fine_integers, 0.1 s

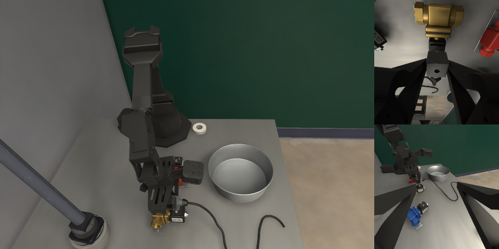R 273 -141 229, 21 95 -24, 98 -19 8, 66. L 224 103 94, 24 7 -97, -16 99 3, 27. Camera 395 -234 698, -24 71 -66, 96 25 -8
27333,-14052,22916,-15210,-13380,-12752,6600,22406,10313,9353,-2269,28886,729,2750

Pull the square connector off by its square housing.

27341,-14047,22927,-15209,-13379,-12754,6600,22641,10310,10841,-2271,28927,715,1750
